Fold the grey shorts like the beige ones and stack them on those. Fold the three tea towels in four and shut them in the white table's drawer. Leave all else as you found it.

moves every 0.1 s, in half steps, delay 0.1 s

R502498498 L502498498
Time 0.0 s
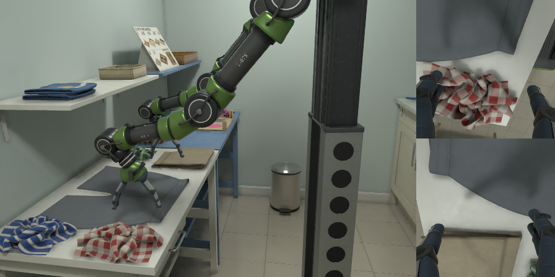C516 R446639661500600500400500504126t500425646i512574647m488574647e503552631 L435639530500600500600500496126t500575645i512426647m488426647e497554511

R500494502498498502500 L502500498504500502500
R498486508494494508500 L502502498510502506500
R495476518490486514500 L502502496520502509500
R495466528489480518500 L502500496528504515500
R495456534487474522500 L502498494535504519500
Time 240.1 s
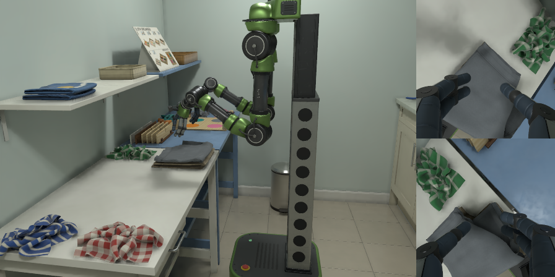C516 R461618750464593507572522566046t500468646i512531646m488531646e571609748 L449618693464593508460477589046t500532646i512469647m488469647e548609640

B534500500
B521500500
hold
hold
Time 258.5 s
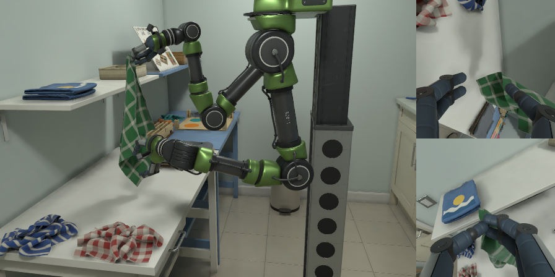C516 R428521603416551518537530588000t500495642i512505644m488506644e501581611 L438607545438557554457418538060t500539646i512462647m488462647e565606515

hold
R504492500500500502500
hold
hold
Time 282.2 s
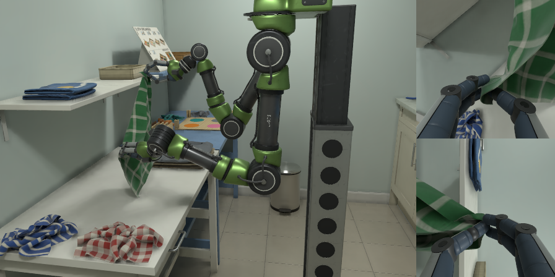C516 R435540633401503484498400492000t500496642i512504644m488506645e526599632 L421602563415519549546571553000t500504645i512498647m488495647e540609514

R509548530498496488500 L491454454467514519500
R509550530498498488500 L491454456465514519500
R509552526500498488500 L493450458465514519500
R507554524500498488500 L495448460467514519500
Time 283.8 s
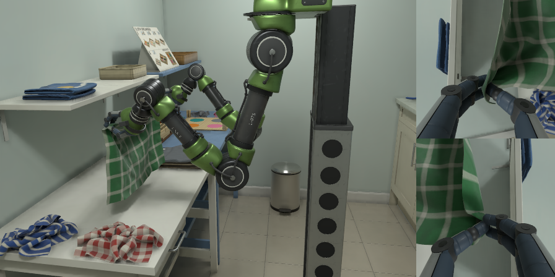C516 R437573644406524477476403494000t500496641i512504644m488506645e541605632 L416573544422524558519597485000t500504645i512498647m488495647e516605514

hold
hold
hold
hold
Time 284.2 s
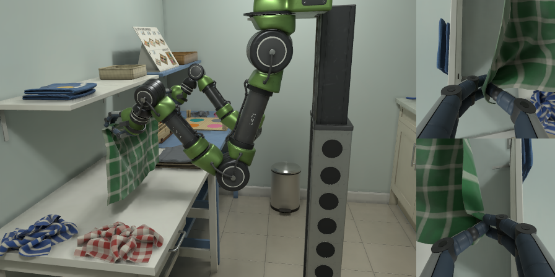C516 R437573644406525477476403494000t500496641i512504644m488506645e541605632 L416573544422524558519597486000t500504645i512498647m488495647e517605514

hold
hold
hold
hold
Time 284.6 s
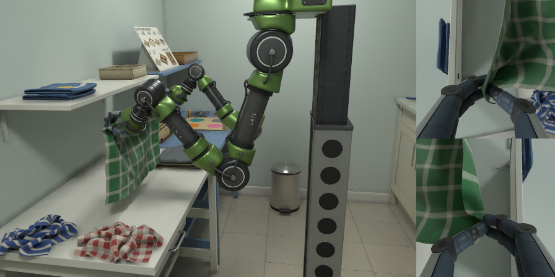C516 R437573644406525477476403494000t500496641i512504644m488506645e541605632 L416573544422524558519597486000t500504645i512498647m488495647e517605514

hold
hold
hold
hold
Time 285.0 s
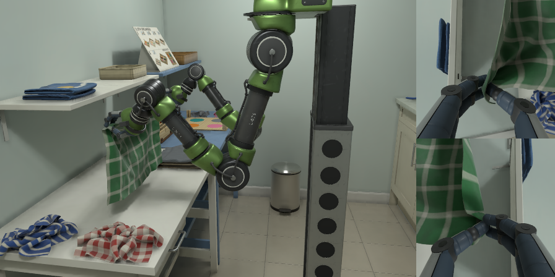C516 R437573644406525477476403494000t500496641i512504644m488506645e541605632 L416573544422524558519597486000t500504645i512498647m488495647e517605514

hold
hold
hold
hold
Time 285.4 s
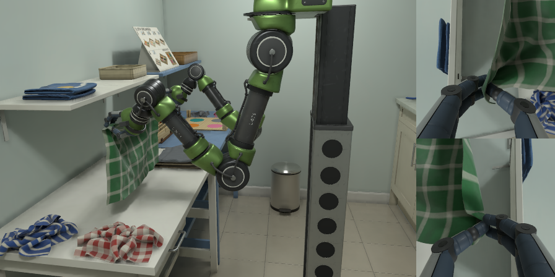C516 R437573644406525477476403494000t500496641i512504644m488506645e541605632 L416573544422524558519597486000t500504645i512498647m488495647e517605514

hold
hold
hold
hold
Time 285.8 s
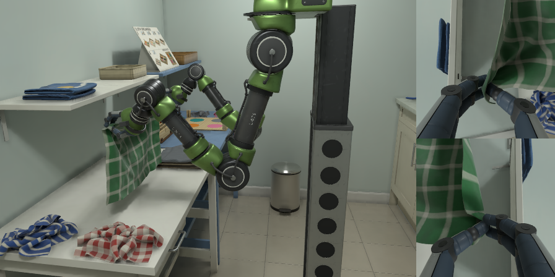C516 R437573644406525477476403494000t500496641i512504644m488506645e541605632 L416573544422524558519597486000t500504645i512498647m488495647e517605514

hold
B497498500
B488493501
B475486501
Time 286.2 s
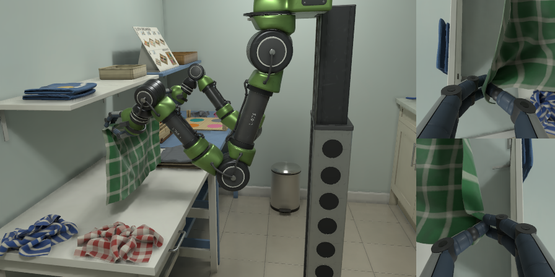C516 R438574644406525477476403494000t500496641i512504644m488506645e543605633 L417574545422524558519597486000t500504645i512498647m488495647e519605514

B463479501
B454473502
B450470503
B449471502
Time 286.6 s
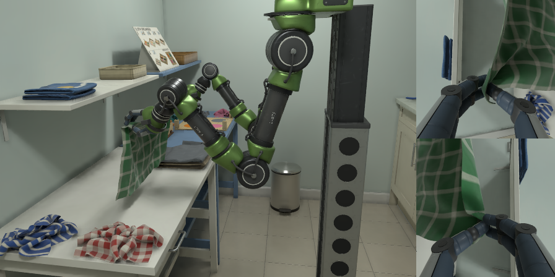C516 R460573650406524477477403494000t500496641i512504644m488506645e563605639 L440573551422523558519597486000t500504645i512498647m488495647e540605521

L494502500 B453473502
R492502496 B461477502
B472483501
B484491500
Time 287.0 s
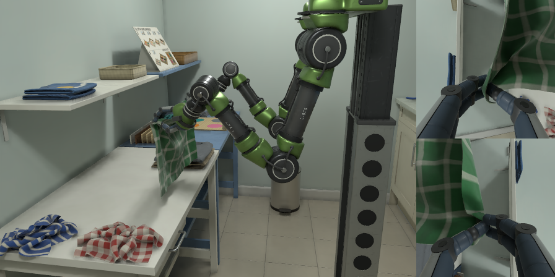C516 R479573657406524476477403494000t500496641i512504644m488506645e581604646 L459573557422524557519597486000t500504645i512498647m488495647e558605527

hold
hold
hold
hold
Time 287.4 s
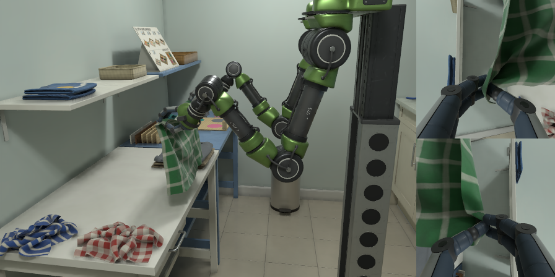C516 R478574656406525476476403493000t500496641i512504644m488506645e583604646 L458574556422524557519597486000t500504645i512498647m488495647e560605527

hold
hold
hold
hold
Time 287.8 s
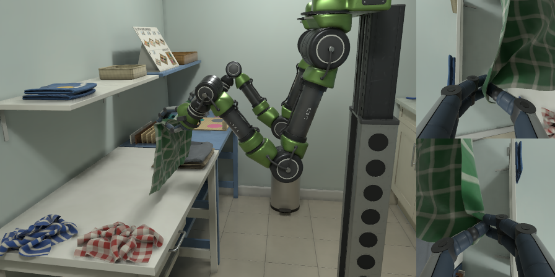C516 R479573657406524476476403494000t500496641i512504644m488506645e583605646 L460573557422524557519597486000t500504645i512498647m488495647e560605527

hold
hold
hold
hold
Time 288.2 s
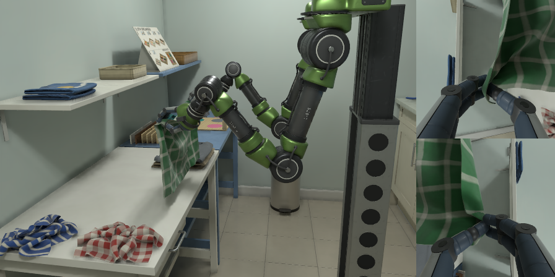C516 R479573656406525476476403493000t500496641i512504644m488506645e583605646 L459573557422524557519597486000t500504645i512498647m488495647e560605527

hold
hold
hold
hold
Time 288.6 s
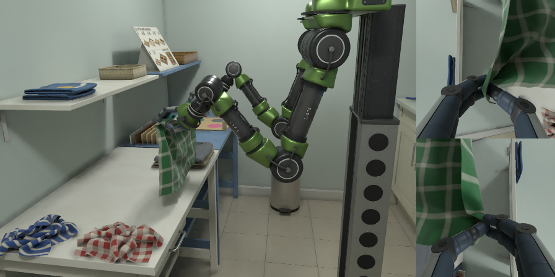C516 R479573656406525476476403494000t500496641i512504644m488506645e583605646 L459573557422524557519597486000t500504645i512498647m488495647e560605527

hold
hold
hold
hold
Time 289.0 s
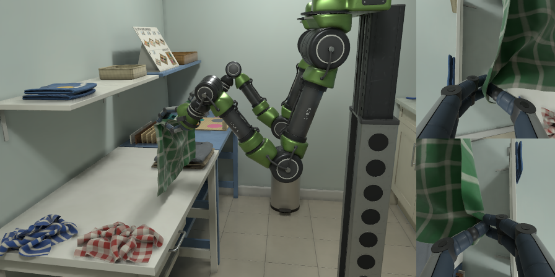C516 R479573656406525476476403494000t500496641i512504644m488506645e583605646 L459573557422524557519597486000t500504645i512498647m488495647e560605527

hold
R512502500 L512502498
R526506499500500502500 L524506497
R544514499 L540512495500500502500
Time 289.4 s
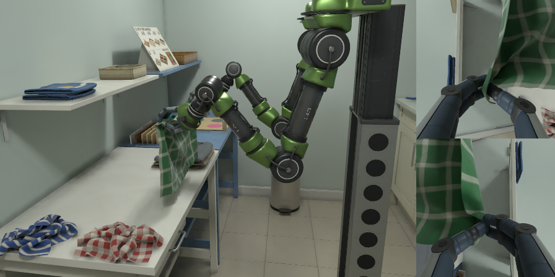C516 R480574656406524476476403494000t500496641i512504644m488506645e584605646 L460574557422524557519597486000t500504645i512498647m488495647e561605527

R558518498498502504500 L552518494502500502500
R564520498 L560520492502502502500
R566522498498502504500 L562522492502502502500
R566522498 L562522490
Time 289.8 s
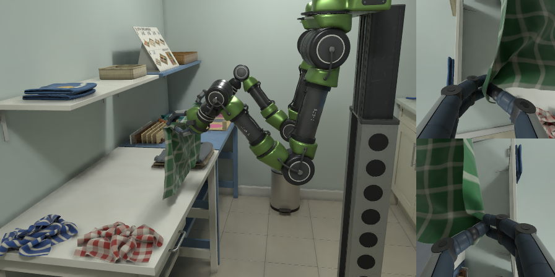C516 R490577656405522477478403495000t500496641i512504644m488506645e595608642 L469577555422522558518597487000t500504645i512498647m488495647e572608527

R564526498498502504500 L560526492502502502500
R556534498500502502500 L554534492
R548544497500500498500 L546544493498500498500
R540552493502500496500 L538552493
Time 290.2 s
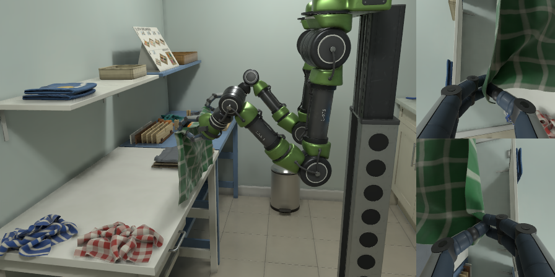C516 R500583656405521478479402495000t500496641i512504644m488506645e607609636 L479583554422522559518598487000t500504645i512498647m488495647e585609527

R534558493502500494500 L532556493496500496500
R530560493502500492500 L528560495496500494500
R524562495502500492500 L524560495494500494500
R514564498502500490500 L516564498494500492500
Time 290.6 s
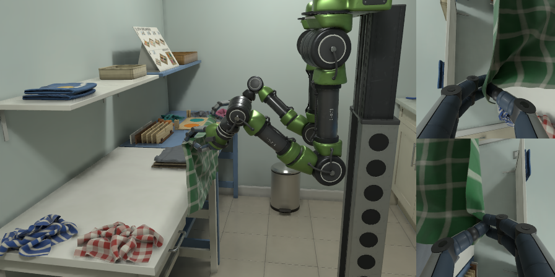C516 R505593655406525478475403494000t500496641i512504644m488506645e616608631 L483593553423525558520597485000t500504645i512498647m488495647e595608528

R502564500502500490500 L504564500494500492500
R484554502502500490500 L484556502494500492500
R468544507502500492500 L468544507494500492500
R452532509502500492500 L452532509494500494500
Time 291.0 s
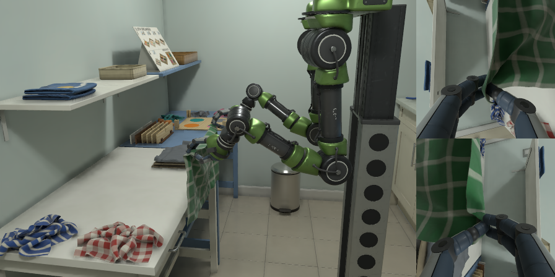C516 R503603655407531478470405493000t500496641i512504644m488506645e617608631 L482603554424531557525595481000t500504645i512498647m488495647e596608528

R442526512502500492500 L442526512496500494500
R438522514502502492500 L438522514496500494500
R438520514502500494500 L438520514496500494500
R440520514504500494500 L440520512496500494500
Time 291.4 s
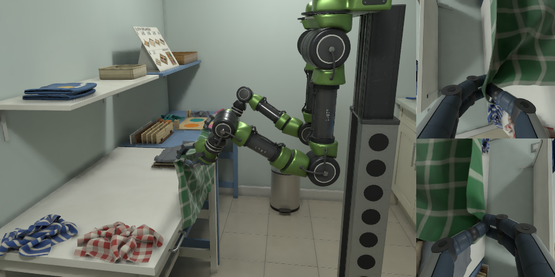C516 R492608658409535478466406492000t500496641i512504644m488506645e608609636 L471607556425535556528594479000t500504645i512498647m488495647e586609527

R442522512502500494500 L442524512496500494500
R444530512502500492500 L444530512496500494500
R448536512502500492500 L446536512494500494500
R450540511502500492500 L448540512494500494500
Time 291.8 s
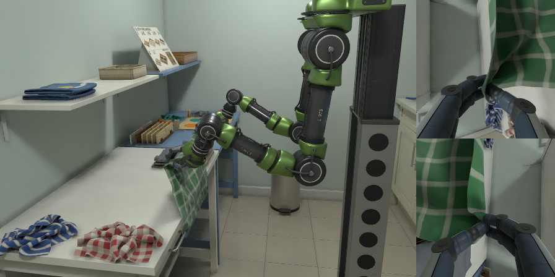C516 R482613660410539479462408491000t500496641i512504644m488506645e599608639 L461613558427539556531592477000t500504645i512498647m488495647e576608528

R452542509502500492500 L450542509494500492500
R450542509504502492500 L452542509494500492500
R450542509504502490500 L452542509494498492500
R450542509504500490500 L452542509494498494500
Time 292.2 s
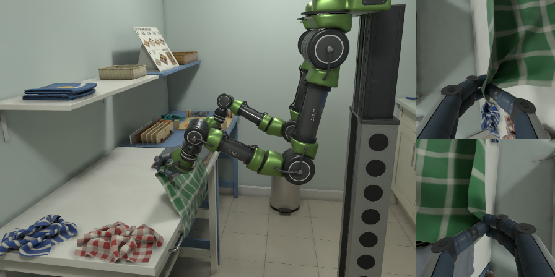C516 R474620661412544480457410490000t500496641i512505644m488506645e592607642 L452620560428544554535590473000t500504645i512498647m488495647e568607528

R452542509502500492500 L452542511494500494500
R452542511502500492500 L450542511494500494500
R452544511502500492500 L452544509494500492500
R452544511502500492500 L452544509
